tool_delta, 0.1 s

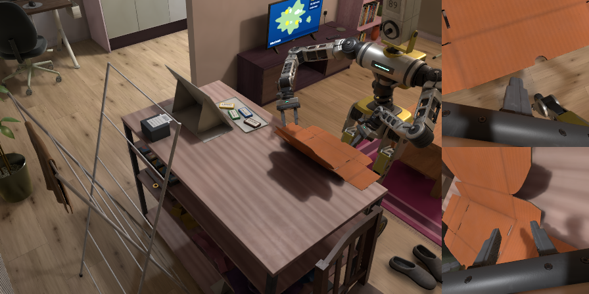R 334 1096 1532, 9 72 -69, -91 34 23, 50. L 659 1201 1484, -50 86 -8, -10 4 99, 0. Base. Camera 2058, -1 63 78, 100 1 0

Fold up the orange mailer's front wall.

R488474510482493469500 L498499509499503503501 B500500500
